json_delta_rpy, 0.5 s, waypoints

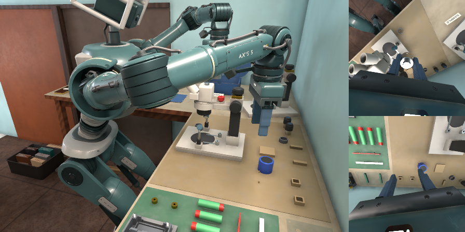R 484 -280 194, 0 0 -100, -5 100 0, 58. L 393 55 244, 0 0 -100, 89 46 0, 31. Base. Camera 325 -852 472, -9 91 -41, 100 10 -1

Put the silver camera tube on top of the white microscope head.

{"right": {"position": {"x": 0.0, "y": -0.2, "z": 0.2}}, "left": {"position": {"x": -34.9, "y": -91.7, "z": 45.0}, "rotation": {"roll": -0.1, "pitch": -0.1, "yaw": 30.7}, "grip": 0.00}, "base": {"forward": 0.2, "left": 0.0, "turn_left": 0.0}}
